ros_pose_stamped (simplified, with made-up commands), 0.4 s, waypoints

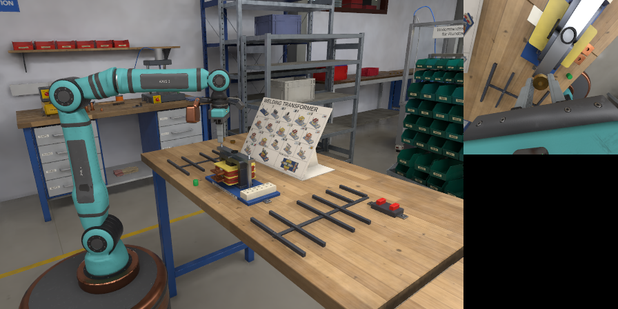R 426 -374 164, 0 0 -100, -86 -51 0, 29. Base. Camera -443 -1233 495, 70 65 -31, 67 -74 -3
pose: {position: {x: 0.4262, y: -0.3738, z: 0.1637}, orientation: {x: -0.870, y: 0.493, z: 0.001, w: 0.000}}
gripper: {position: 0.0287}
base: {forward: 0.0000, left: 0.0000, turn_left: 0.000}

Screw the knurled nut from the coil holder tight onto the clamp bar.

pose: {position: {x: 0.4267, y: -0.3732, z: 0.1508}, orientation: {x: -0.868, y: 0.496, z: -0.002, w: -0.002}}
gripper: {position: 0.0189}
base: {forward: 0.0000, left: -0.0002, turn_left: 0.000}
